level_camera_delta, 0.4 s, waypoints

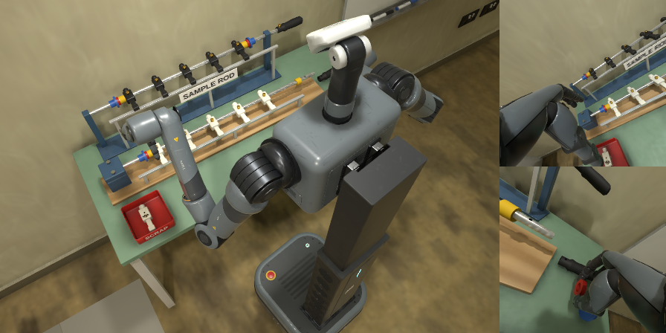R 333 1328 1272, 0 100 0, -33 0 95, 12, tips 16 27 123, 25 68 125, 6 44 66, -13 41 58. L -356 1018 728, 0 100 0, 63 0 -78, 96, tips 17 13 122, 29 -106 123, 6 -107 125, -18 -107 121. Base. Camera 1390, -4 85 53, 100 4 0

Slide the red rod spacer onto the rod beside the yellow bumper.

R422476517500501500488t503512497i499488497m500501498r500501499 L499500500 B500500500
